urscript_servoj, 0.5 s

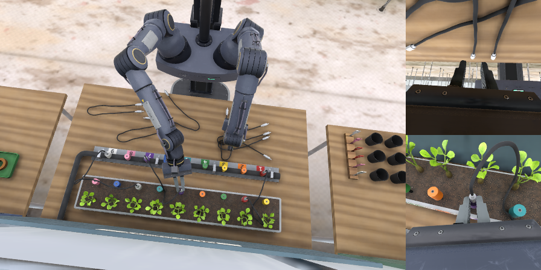R joints -2 67 22 63 -79 27 45, 751 -20 935, 68 20 -71, 28 -96 0, 11. L joints -15 62 -23 84 -6 82 -5, 383 204 860, -70 14 -71, -19 -98 0, 27. Torso joints 542. Base. Camera 891 38 1957, -35 1 -94, -10 99 5
servoj([-0.0420, 1.1609, 0.3924, 1.1009, -1.3732, 0.4629, 0.7918]) # right
rq_move(230) # right
servoj([-0.2567, 1.0797, -0.3958, 1.4715, -0.0986, 1.4275, -0.0831]) # left
rq_move(193) # left
set_torso([0.542])
set_base([0.000, 0.000, 0.0000])

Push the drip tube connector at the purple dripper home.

servoj([-0.0413, 1.1565, 0.4339, 1.0585, -1.3194, 0.5093, 0.7121]) # right
rq_move(195) # right
set_base([0.000, 0.000, -0.0001])
